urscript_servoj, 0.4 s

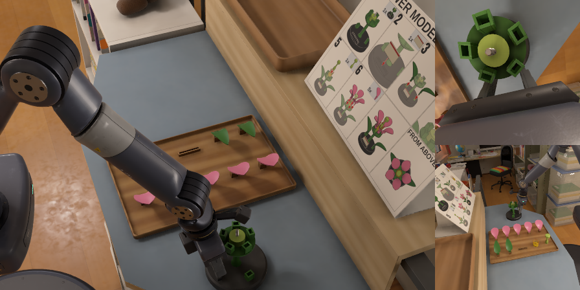R joints 18 49 86 6 33 -36, 552 -150 57, 21 -1 -98, 21 -98 5, 49. Torso joints 523. Base. Camera 459 -800 1098, 10 68 -73, 99 -15 0
servoj([0.3227, 0.8626, 1.5076, 0.1099, 0.5733, -0.6263])
rq_move(142)
set_torso([0.523])
set_base([0.000, 0.000, 0.0000])

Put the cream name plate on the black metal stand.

servoj([0.3211, 0.8636, 1.5180, 0.1139, 0.5580, -0.6296])
rq_move(165)
